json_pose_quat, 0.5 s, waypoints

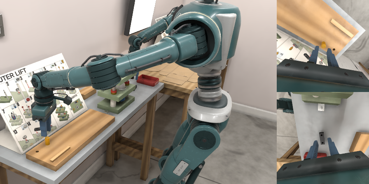R 392 -314 57, -1 0 -100, 99 14 -1, 32. L 529 353 60, 1 0 -100, -17 99 0, 27. Base. Camera -30 1163 687, 23 -88 -43, -96 -28 7
{"right": {"position": [0.392, -0.314, 0.057], "rotation": [0.002, -0.657, -0.754, 0.003], "gripper": 0.032}, "left": {"position": [0.529, 0.353, 0.060], "rotation": [0.006, -0.086, 0.996, 0.001], "gripper": 0.027}, "base": [0.000, 0.000, 0.000]}

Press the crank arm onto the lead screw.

{"right": {"position": [0.386, -0.315, 0.022], "rotation": [-0.002, -0.700, -0.714, 0.003]}}
